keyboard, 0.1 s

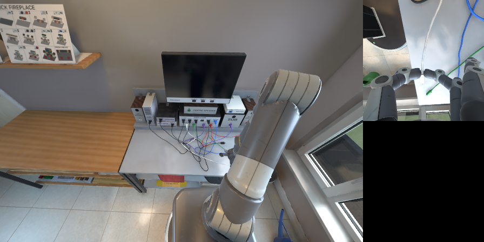R 352 839 351, 8 100 0, 17 -2 99, 4, tips 0 -17 159, 30 108 171, 0 10 161, -30 94 176. Base. Camera 921, 0 74 68, 100 0 0

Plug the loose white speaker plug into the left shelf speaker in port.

> a19 r13 w3 q6 x4 thumb 0 1 -1 middle 0 -1 -1
